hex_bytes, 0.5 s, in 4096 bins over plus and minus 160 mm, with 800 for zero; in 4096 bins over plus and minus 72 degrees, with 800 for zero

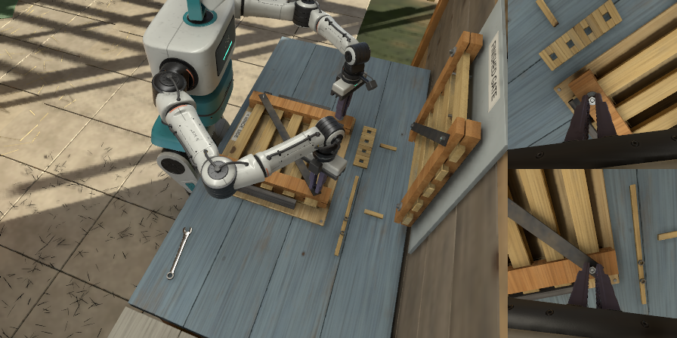R 196 936 607, 1 100 0, 76 -1 -65, 12. L 319 935 923, 0 100 0, -73 0 -68, 12. Base. Camera 1023, 0 81 58, 100 0 0

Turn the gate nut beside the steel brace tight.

8057FF8037FB802E75FFF8008018037F87FBE75FFF800800800
